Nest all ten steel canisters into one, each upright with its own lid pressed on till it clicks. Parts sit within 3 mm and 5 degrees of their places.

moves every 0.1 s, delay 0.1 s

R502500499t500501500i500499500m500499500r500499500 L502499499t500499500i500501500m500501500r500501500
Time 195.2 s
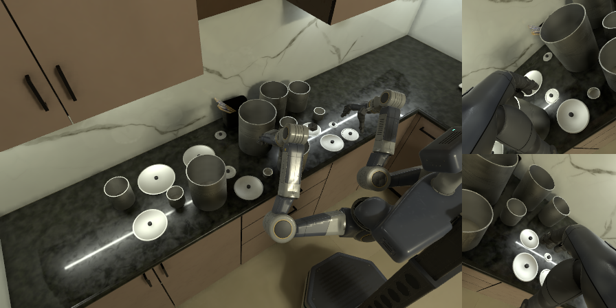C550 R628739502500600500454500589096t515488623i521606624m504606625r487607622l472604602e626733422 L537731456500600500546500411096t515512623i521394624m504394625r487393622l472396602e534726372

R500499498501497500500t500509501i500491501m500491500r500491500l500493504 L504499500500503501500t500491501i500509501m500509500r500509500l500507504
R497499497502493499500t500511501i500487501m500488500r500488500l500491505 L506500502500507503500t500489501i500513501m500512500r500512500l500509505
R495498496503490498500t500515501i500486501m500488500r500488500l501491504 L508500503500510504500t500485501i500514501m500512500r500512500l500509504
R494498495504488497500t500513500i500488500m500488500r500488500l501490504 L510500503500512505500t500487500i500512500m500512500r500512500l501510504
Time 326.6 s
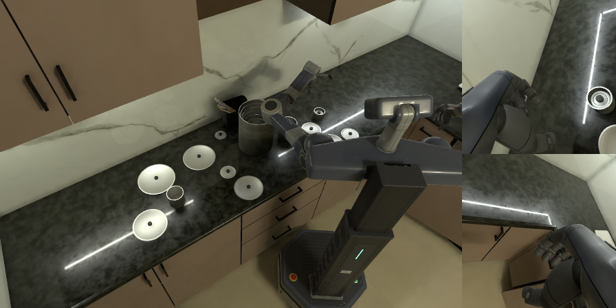C550 R738758519500600500506500600048t515515624i521579625m504579625r487580622l473581609e754760439 L599763595499600504470504405030t515484625i515422626m507457574r490459565l479461560e538732513

L455482477499499499500
L454486475
L455489474499499500500
L455492473
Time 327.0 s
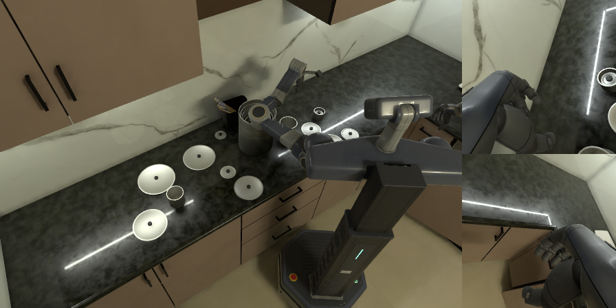C550 R738758519500600500506500600048t515515624i521579625m504579625r487580622l473581609e754760439 L579754585500600504471504404030t515484625i515422626m507457574r490460566l479461560e524731502

L454495472499499500500e475503467
L454497472
L455499472
L455501471499499500500
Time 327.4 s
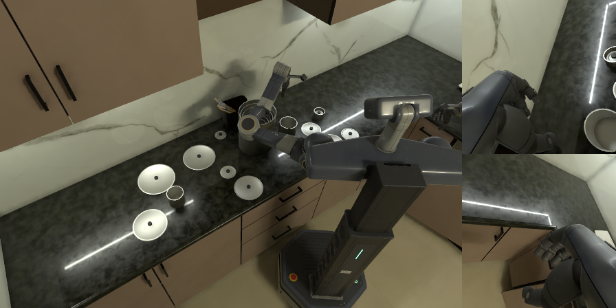C550 R738758519500600500506500600048t515515624i521579625m504579625r487580622l473581609e754759439 L559752573500600504473503404030t515484625i515422626m507457574r490460566l479461560e512733487

L455502471e485508464
L456502471
L455502472
L455503471499499500500
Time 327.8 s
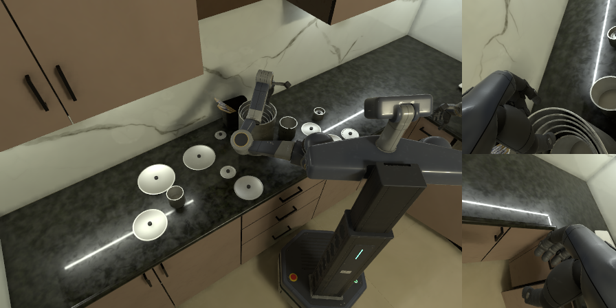C550 R738758519500600500506500600048t515515624i521579625m504579625r487580622l473581609e754759439 L539753561500600503474503404030t515484625i515422626m507457574r490460566l479461560e505738470

L456502471e495508470
L456502471e496505469
L455503472499499500500
L455505473
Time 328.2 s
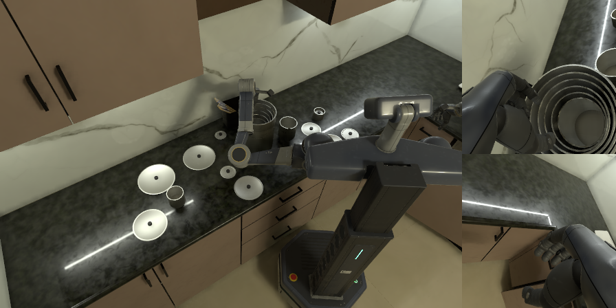C550 R738758519500600500506500600048t515515624i521579625m504579625r487580622l473581609e754759439 L519754548500600503474502403030t515484625i515422626m507457574r490460566l479461560e503742456

L454509475499499500500
L454513478e501506484
L455519483500499500500e502508487
L457525489e502510495
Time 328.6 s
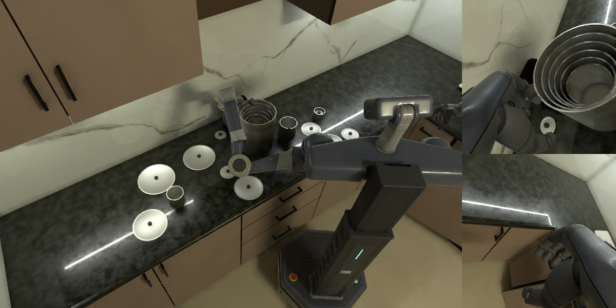C550 R738758519500600500506500600048t515515624i521579625m504579625r487580622l473581609e754759439 L499758537500600501476501403030t515484625i515422626m507457574r490460566l479461560e503746447

L462532497499499501500e502512503
L467538505499499501500e502512509
L475542513e502512514
L482543519
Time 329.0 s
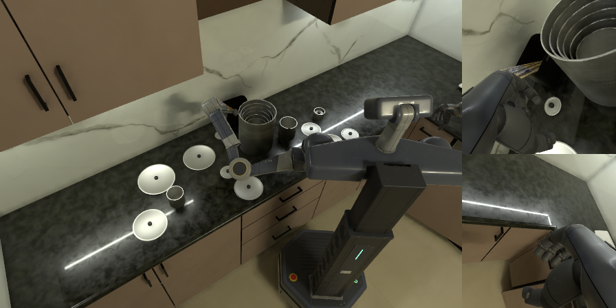C550 R738758519500600500506500600048t515515624i521579625m504579625r487580622l473581609e754759439 L482772536500600501477501403030t515484625i515422626m507457574r490460566l479461560e504751448

L488544523
L493543526
L497543529500499501500
L499542530e507508529
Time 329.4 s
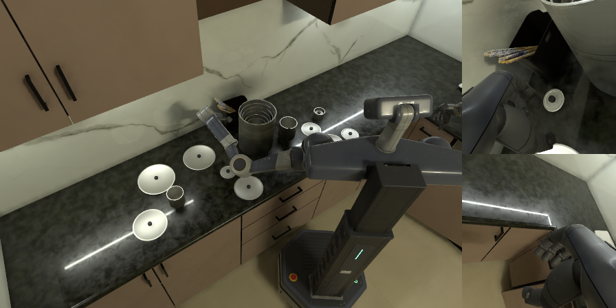C550 R738758519500600500506500600048t515515624i521579625m504579625r487580622l473581609e754759439 L475792546500600500477500403030t515484625i515422626m507457574r490460566l479461560e506757458

L500539528
L501534525
L501524519
L501515512500500500500
